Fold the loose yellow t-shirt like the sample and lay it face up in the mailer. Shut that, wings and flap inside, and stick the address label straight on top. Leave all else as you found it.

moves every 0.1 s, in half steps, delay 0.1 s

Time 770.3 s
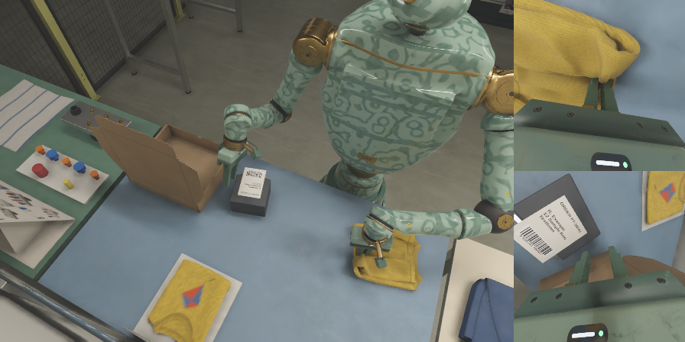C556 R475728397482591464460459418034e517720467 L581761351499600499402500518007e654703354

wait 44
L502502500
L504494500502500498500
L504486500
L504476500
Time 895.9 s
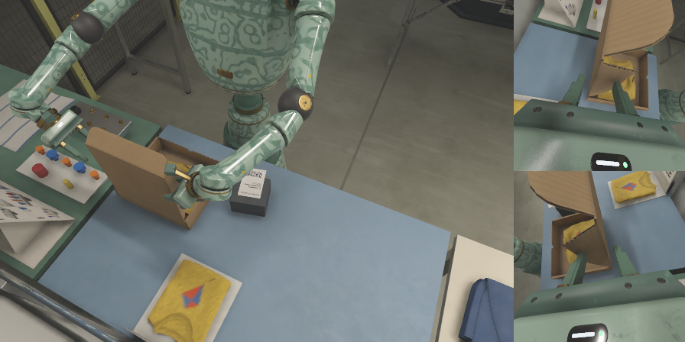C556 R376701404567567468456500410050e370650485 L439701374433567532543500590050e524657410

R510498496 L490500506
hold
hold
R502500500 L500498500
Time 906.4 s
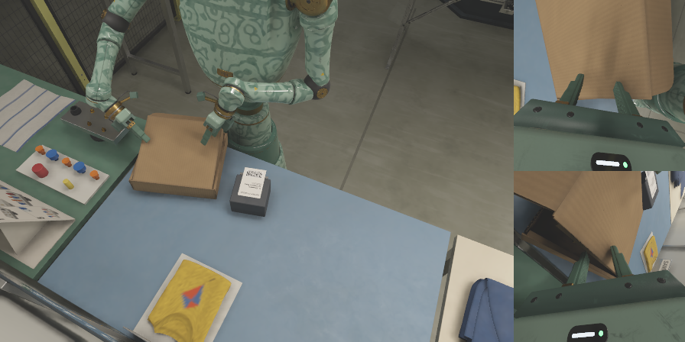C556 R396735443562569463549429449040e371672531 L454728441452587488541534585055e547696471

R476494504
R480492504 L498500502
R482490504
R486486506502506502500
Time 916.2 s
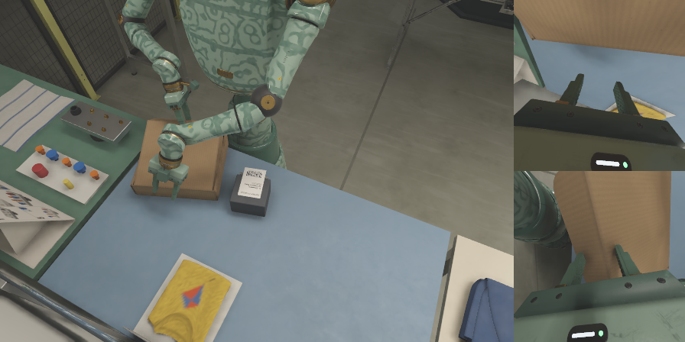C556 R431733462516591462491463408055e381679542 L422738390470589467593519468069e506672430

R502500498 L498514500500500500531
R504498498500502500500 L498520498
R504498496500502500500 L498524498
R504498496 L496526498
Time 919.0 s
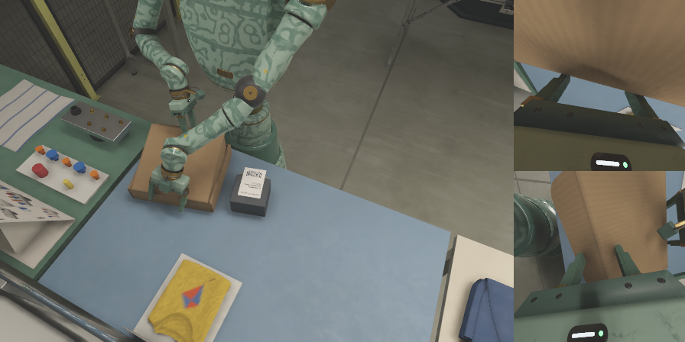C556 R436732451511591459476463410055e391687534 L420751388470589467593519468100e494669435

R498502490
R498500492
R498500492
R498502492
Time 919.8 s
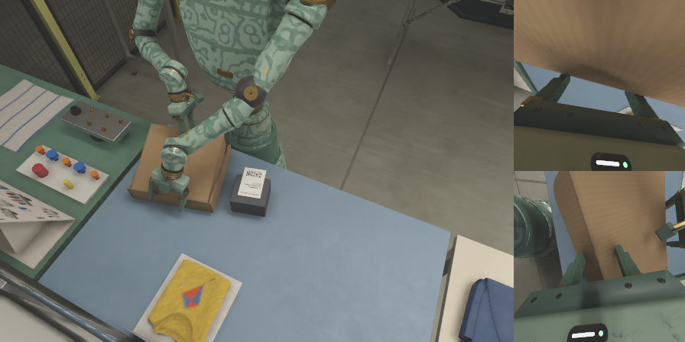C556 R436732449512591460476463410055e391687532 L420751388470589467593519468100e495669435

hold
hold
R498498496
R498500494
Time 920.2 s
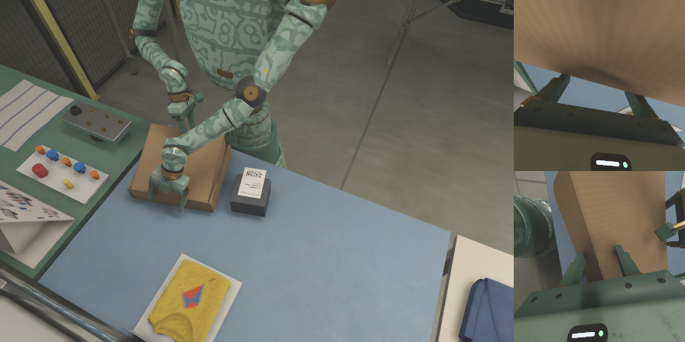C556 R436733449512591460476463410055e391687532 L420751388469589467593520468100e495669435

R498500492
R498500490
R498500490
R498500490
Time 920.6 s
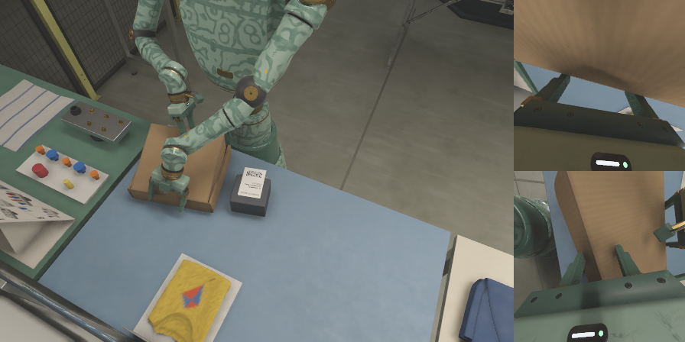C556 R436733448512591460476463410056e392687531 L420751388469589467593520468100e495669435

R498500490
R500500488
R500500488
R498500488
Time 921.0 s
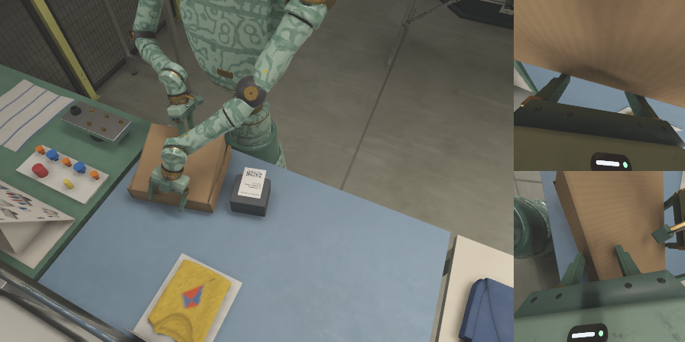C556 R436733446512591460476463410056e392688530 L420751388469589466593520468100e495669435

R498500490
R498500492498500502500
hold
R498500494
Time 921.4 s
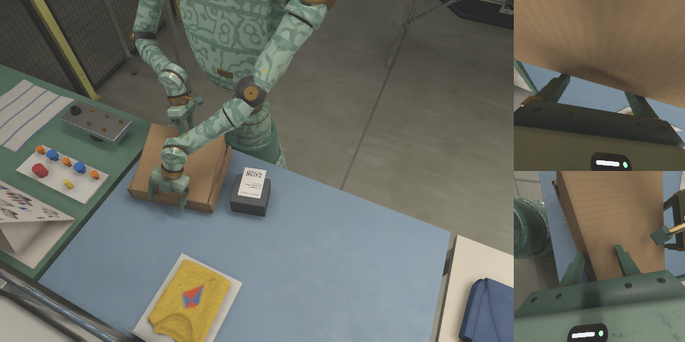C556 R436733445511591460476463410056e392688529 L420751388469589466593520468100e495669435

hold
hold
hold
R498502496
R498504496
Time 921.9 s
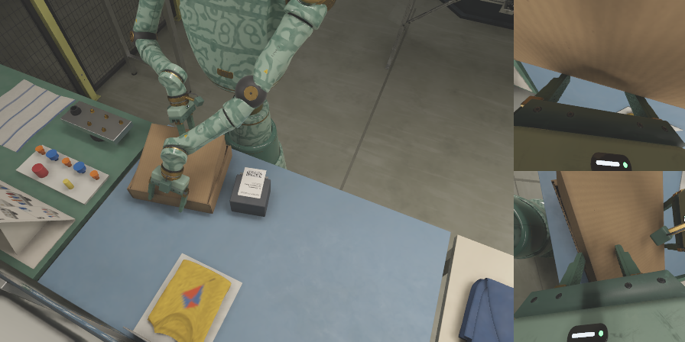C556 R436733445511591460476463410056e392688529 L420751388469589466593520468100e495669435

R498508496
R498510496
R498510496
R498512496
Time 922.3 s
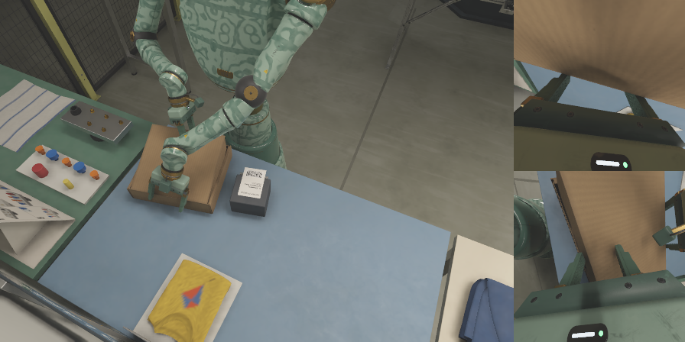C556 R436734445511591460477463410056e393688529 L420751388469589466593520468101e495669435

R498512494
R496512494
R496512494
R496512494
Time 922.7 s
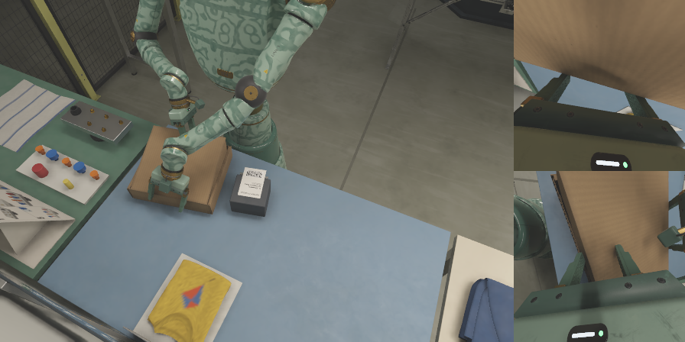C556 R436737445511591459477463410056e393688529 L420751388469589466593520468101e495669435

R496510494
R496510494
R496510494
R496508494 L502504504
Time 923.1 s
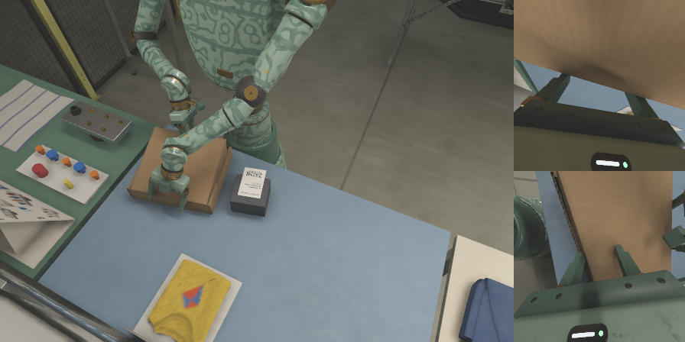C556 R436739445511591459477463410056e393688530 L420751388469589466593520468101e495669435

hold
hold
hold
R498502498502500500519
R500500502504500500500
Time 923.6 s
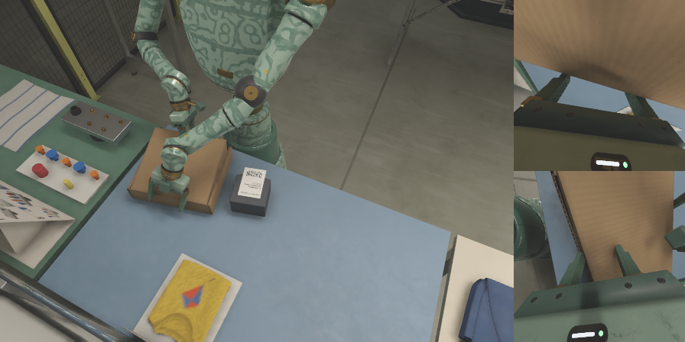C556 R436739445511591459477463410056e393688530 L420751388469589466593520468100e495669435

R502500506506500500500
R502500508508498500500e508502498
R502500506510498498500e506502494
R502500506510498498500
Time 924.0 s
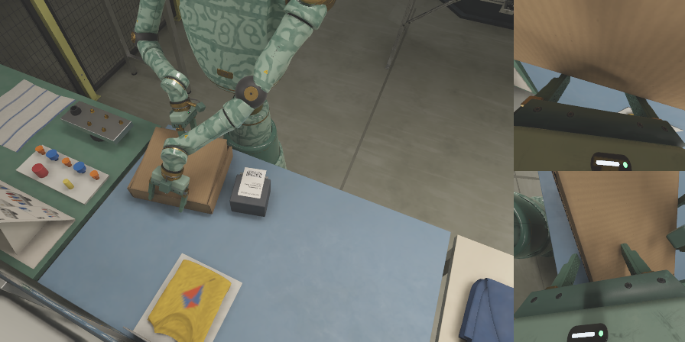C556 R436739446511592463477466409075e394689529 L420751388469589467593520468100e495669435

R502502504512498500500
R500504504514500500500
R500506504514500500500
R500508502516500500500
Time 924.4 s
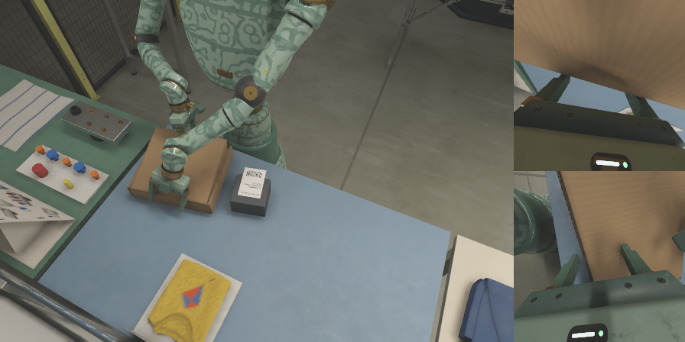C556 R436740447513595473477476406075e395689525 L420751388470589467592519467100e495669435

R502508502516500500500
R502510500516502500500
R502510500514500500500
R500508502512500500500
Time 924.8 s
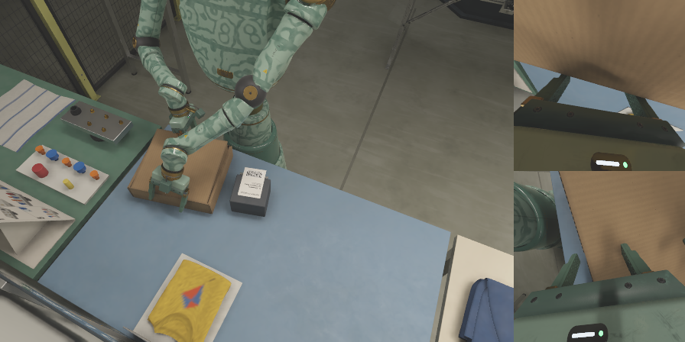C556 R437742447512598483477487404075e397690520 L420751388470589467593519467100e495669435

R500506502512500500500
R500506502512500500500
R500508500512500500500
R500508500510500502500
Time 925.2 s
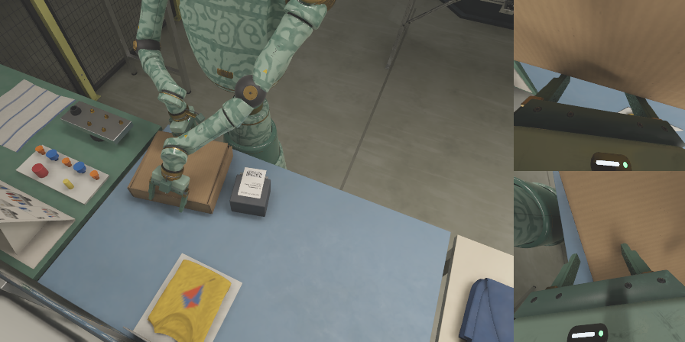C556 R437743448512599492477495403075e398690516 L420751388470589467592519467100e494669435

R500504500506500502500
R502504502506500500500
hold
hold
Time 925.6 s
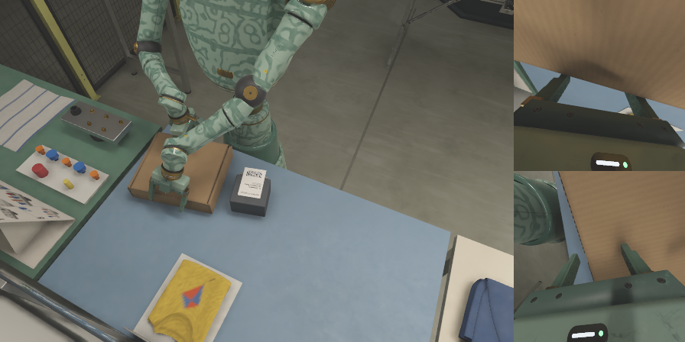C556 R437744448512599497477500403075e399690514 L420751388470589467593519467100e494669435

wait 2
R500502500
R500504500
R500506502
R500508502
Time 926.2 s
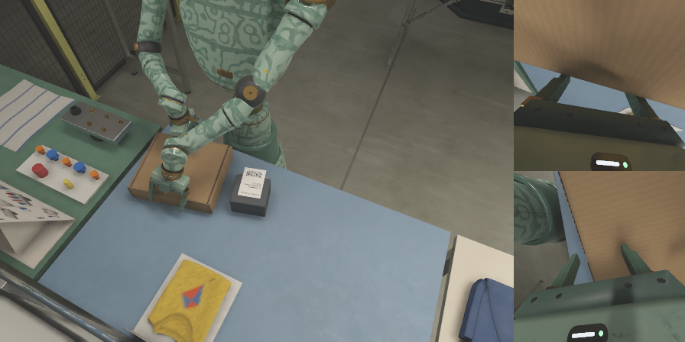C556 R437745447512599497477500403075e399690514 L420751388470589467592519467100e494669435

R500508500
R500506500
R500504500
R500504500
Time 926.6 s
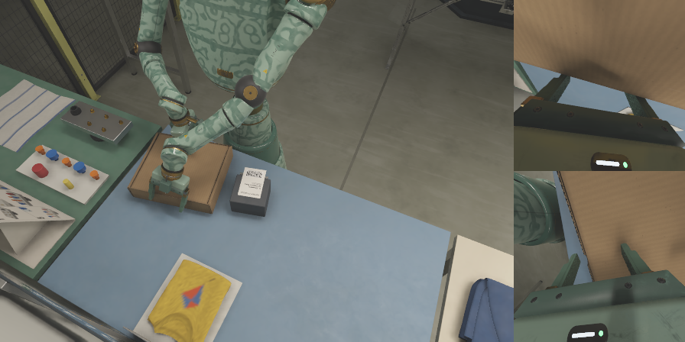C556 R437746448512599497477500403075e399690514 L420751388470589467592519467100e494669435

hold
hold
R500500502 L500494498
R500496502 L498486496500498502500
R500490500 L498478494498496504500
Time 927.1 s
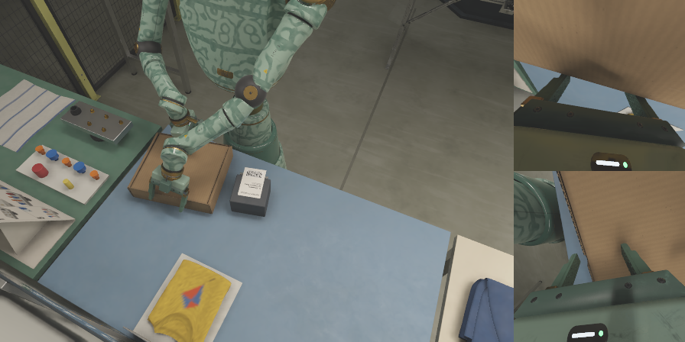C556 R437746448512599497477500403075e399690514 L420751388470589467592519467100e495669435

R500484500498500498500 L498472496498496504500
R500480500 L500466496500496506500
R498480500498500500500 L500462494500494506500
R498480500 L502460494498494506500
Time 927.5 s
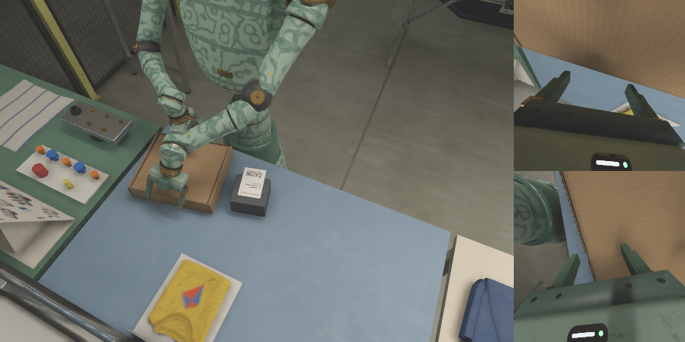C556 R436743448513599496477499403075e398689515 L420744387467588465593522470100e502671431

R500480500498500500500 L502460496498494506500
R500480500 L508458496498488512500
R498482500498500498500 L516456496496482520500
R498482500 L530452494494478524500
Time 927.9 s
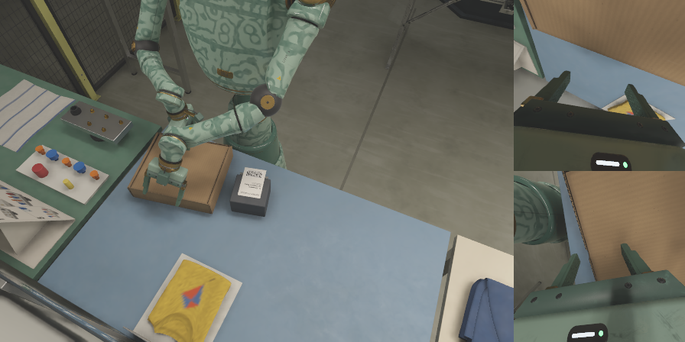C556 R436739448513599495477498403075e397689515 L420736386465586462593527475100e507673429

R498484500 L544450494494476524500
R498484498498500498500 L558448494494476526500
R496486498496500498500 L566448492494476526500
R496486498496500498500 L574450492496476526500
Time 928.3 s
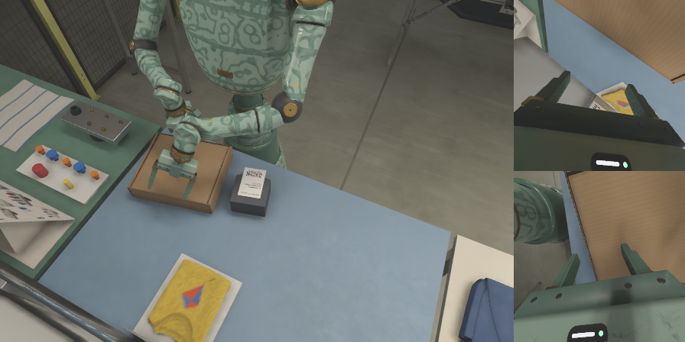C556 R435735447514599493477497403075e395688515 L431724385456576451589545491100e528681430

R496486498496500498500 L578452494496476524500
R494486496496500498500 L582456496494476524500
R494486496496498498500e498500504 L582460496494476524500
R494486494496498498500 L578466496494476526500
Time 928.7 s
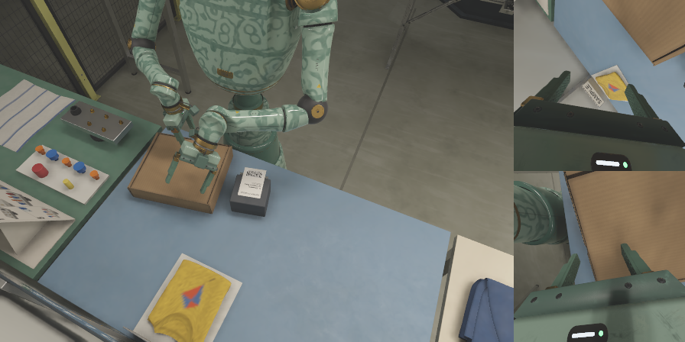C556 R435733447515598491477494403075e393688516 L446715384453567442581559503100e542684433

R494486494496500498500 L572470496494476526500
R492486492496500498500 L570474498494478524500
R492486492496500498500 L568478500494478522500
R492488492496500498500 L566480502494478522500
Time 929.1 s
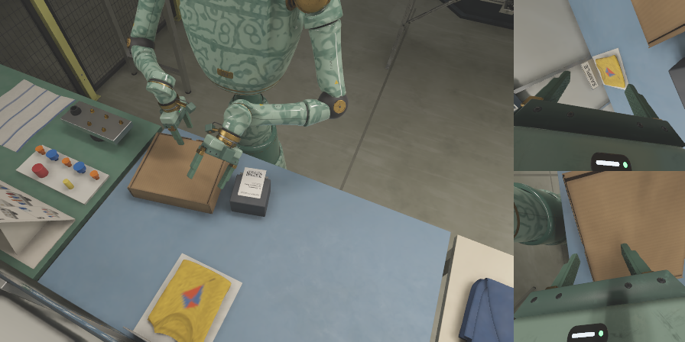C556 R433729445517598487477491403075e392687516 L464707383453554430565575514100e561686443

R490488490496500498500 L568480502494478522500
R490488490496500498500 L570480504494478522500
R490490490496500498500 L568482504494478520500
R488490490496500498500 L568484504496478520500
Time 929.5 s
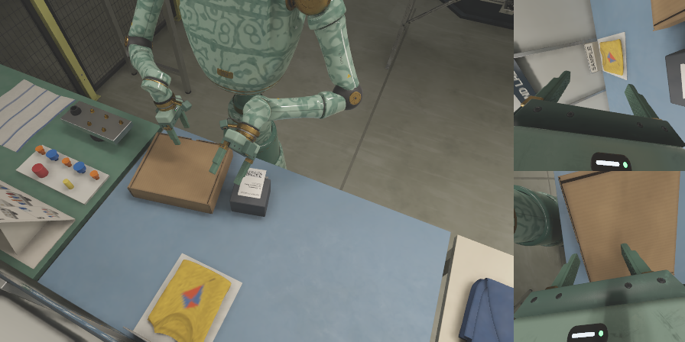C556 R431727443519597484477489403075e390686516 L479703384457544421549585520100e572685452

R488490488496500498500 L570484506496480522500
R488490488496500498500 L572486506494480522500
R488490488496500500500 L572488508494478522500
R488490488496500500500 L570488508494478522500e528494568
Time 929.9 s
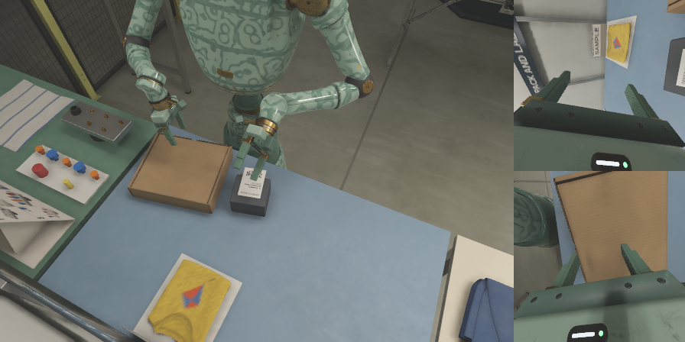C556 R429725441520596482477487404075e389685516 L492700385462536415534591524100e580683460

R486492486496500498500 L570490510494478522500e524492568
R486494488496500498500 L564492510496480520500e520490560
R490494490496500498500 L556494508496484516500
R492496492 L544498506496486512500
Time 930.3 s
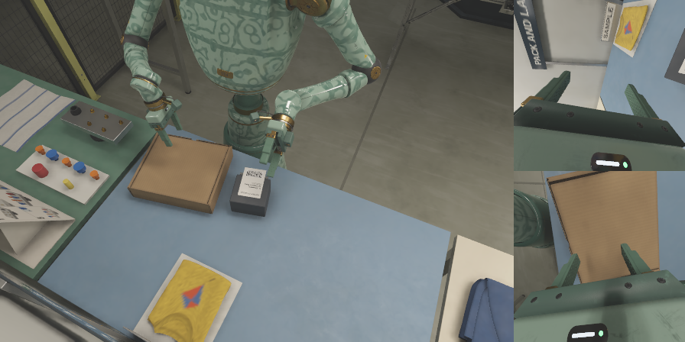C556 R426723438521596479477484404075e388684515 L507697387470528409515596524100e586681474

R494498494 L530500506498490508500
R496498498498500500500 L514500504498494504500
L504500500
hold
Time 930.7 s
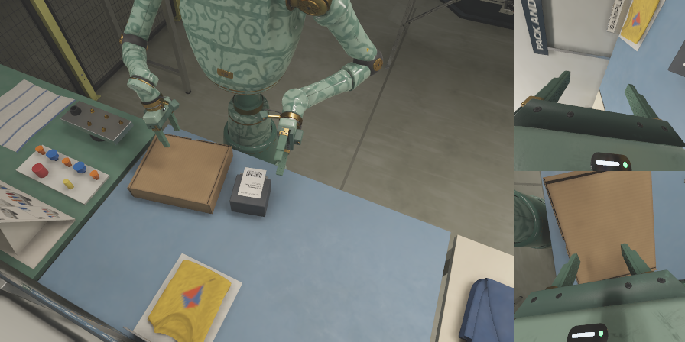C556 R424723437521595478477483404075e387684515 L513697388475524406506597523100e587680481

hold
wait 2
R502500498
B499499500
R502500496 B498498501
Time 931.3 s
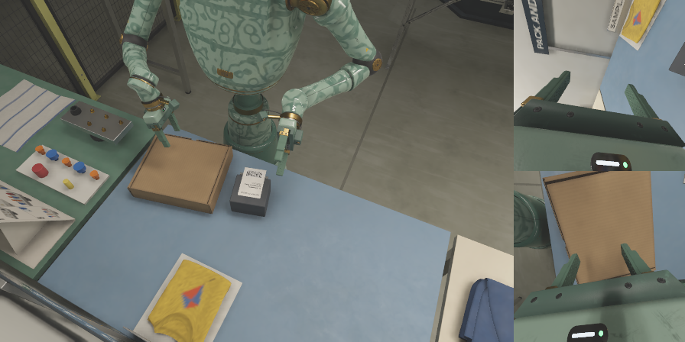C556 R425723436521595478477482404075e388684515 L514697388475524406507597523100e587680481

R502498496 L500498502 B498497501
R502498492 B497496501
R504500490 B496495501
R506500488 B496495501
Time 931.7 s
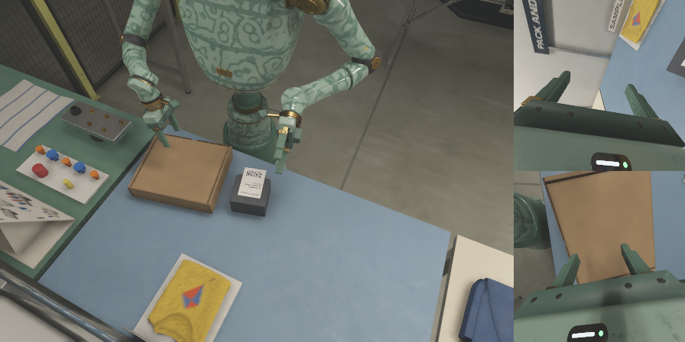C556 R424723436521595478477483404075e387684515 L513697390476524406507597523100e586680483

R506498486 B495494502
R506498484500502500500 B494492502
R508500486 B493491502
R508500484 B493491502
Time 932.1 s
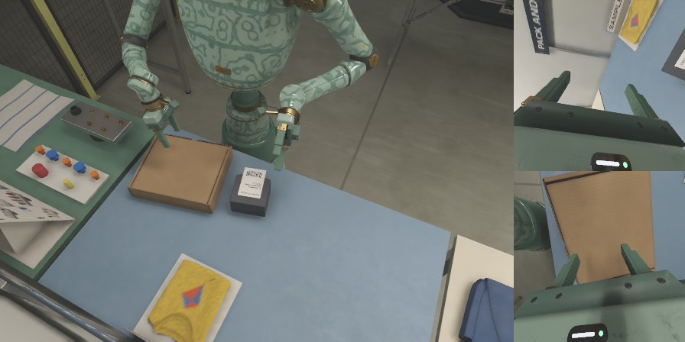C556 R424723436521595478477483404075e387684515 L512697393476524406506597523100e585680486

R508498480 B492491503
R508498476500502500500 B492490503
R510500478 B491489503
R510500478 B491488503
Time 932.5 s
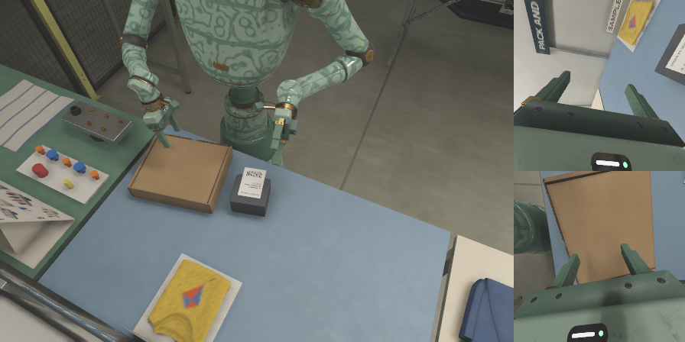C556 R425723436521595478477483404075e387684514 L510697399477524406506597523100e582680493

R510498476 B490488503
R510498474500502500500 B490488503
R512498474e520502478 B490487503
R512500474 B490487504
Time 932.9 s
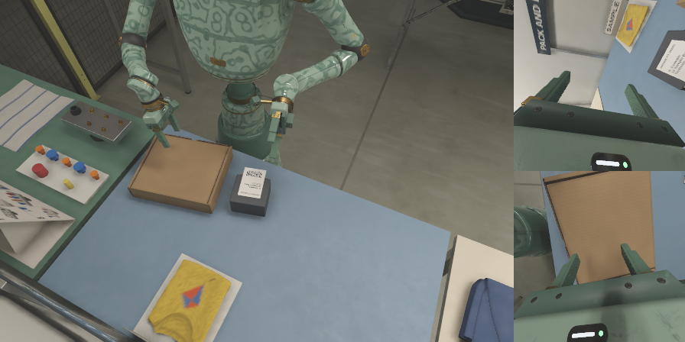C556 R425723436521595478477483404075e387684514 L509697405478524406506597523100e580680498

R510500474 B489487504
R512498474498502500500 B489487503
R514498474 B489486503
R512500472500502500500 B489486504
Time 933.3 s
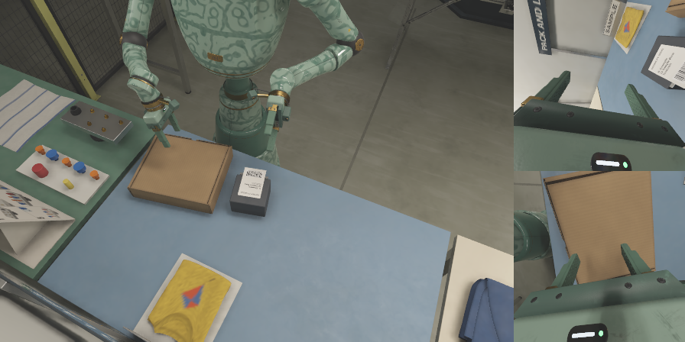C556 R425723436522595478477483404075e387684515 L506697412479524405506597523100e576680508

R510498472 B490487504
R510498474500502500500 B490487503
R512498474 B490487503
R512500476 B490488503
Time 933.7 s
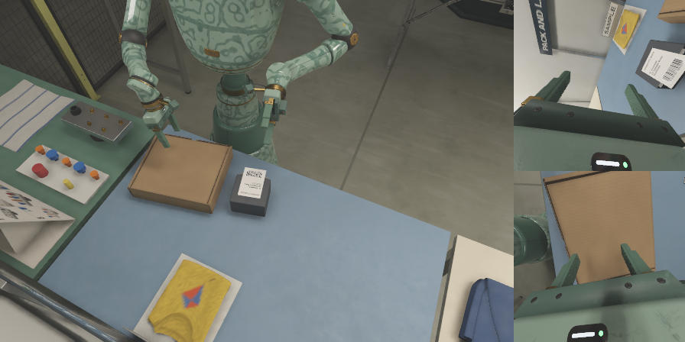C556 R424723436522595478477483404075e387682515 L504697419480524405505597523100e573680515

R510500476 B490488503
R510498476500502502500 B490488503
R510498478 B491489503
R508498478498502500500 B492490503
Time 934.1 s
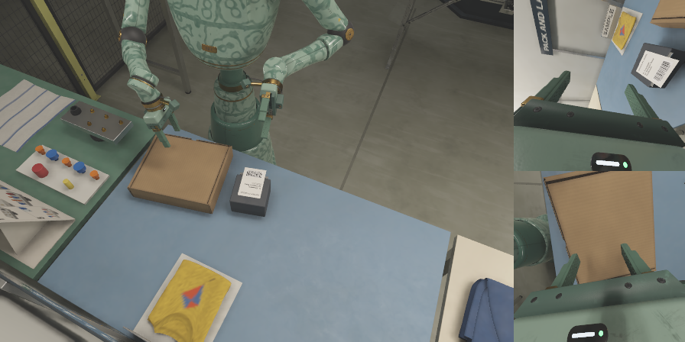C556 R425723436521595478478483404075e388681515 L502697424481524405505597523100e570680520

R508500480 B492490503
R508500482 B493491503
R508498484500502500500 B493492502
R506498484 B494492502
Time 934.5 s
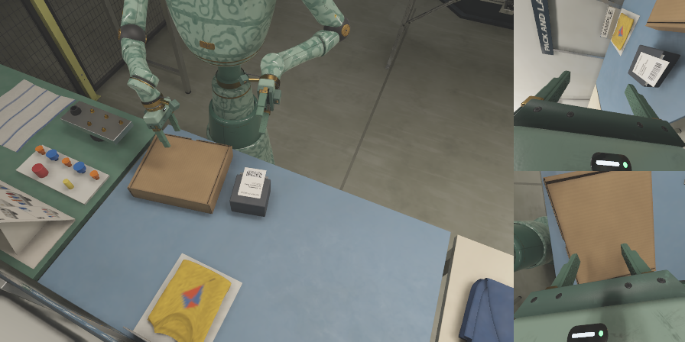C556 R425723436522595478477483404075e388678516 L500697430481524405505597523100e567680527

R506500486 B495493502
R504500488 B495494501
R504498490 B496495501
R504498494 B497496501
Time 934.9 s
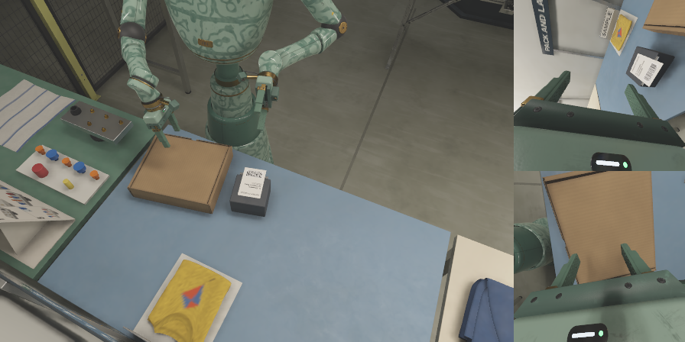C556 R424723436521595478477483404075e388677516 L499697433482524405505597523100e566680530

R504500494 B498497501
R502500496 B498498501
hold
hold
